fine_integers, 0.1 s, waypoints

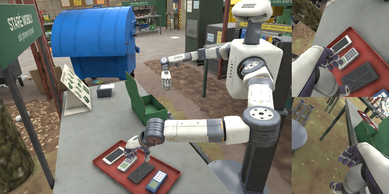R 509 -355 852, -3 14 -99, -22 96 14, 52, tips 15 13 124, 21 80 125, 4 80 126, -13 80 121, -28 83 109. L 548 494 906, 2 -1 -100, -85 52 -2, 52, tips 15 -13 124, 21 -80 126, 4 -80 126, -12 -81 122, -27 -82 109. Base. Camera 367 1088 1499, 20 -87 -45, -98 -20 -6
50886,-35548,85227,3535,-31022,-2186,5193,1469,1314,12437,2087,7994,12534,364,8020,12558,-1299,8032,12121,-2768,8289,10933,54820,49375,90634,-15254,27317,-209,5193,1517,-1323,12428,2110,-7991,12553,427,-8041,12552,-1232,-8083,12179,-2734,-8243,10894,0,0,0

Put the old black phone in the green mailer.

50891,-35561,85182,3532,-31015,-2180,5209,1473,1298,12436,2083,7984,12523,367,8027,12554,-1296,8038,12117,-2756,8233,10908,54844,49382,90582,-15218,27322,-181,5159,1521,-1321,12428,2106,-7961,12545,445,-8019,12583,-1230,-8099,12181,-2728,-8257,10876,-8,17,-4
